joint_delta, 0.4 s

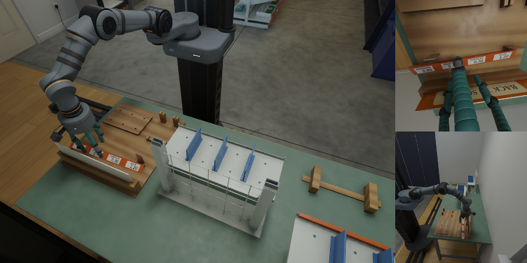R joints 17 -12 62 63 -18 65 121, 690 -86 68, 0 0 -100, -60 80 0, 72. Torso joints 757. Base. Camera 997 522 768, -59 -30 -75, -42 90 -3

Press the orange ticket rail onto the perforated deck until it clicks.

R494508510487499509528500 B500500500
